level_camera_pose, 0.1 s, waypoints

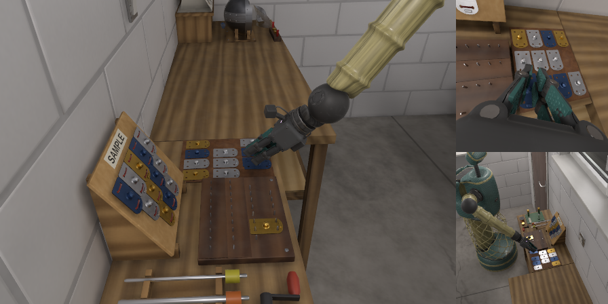R 61 498 721, -65 72 25, 36 0 93, 12. Base. Camera 571, -1 57 82, 100 2 0
R515624430435572525536500593012 B500500500

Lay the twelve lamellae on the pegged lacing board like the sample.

R515619415435572525536500593000
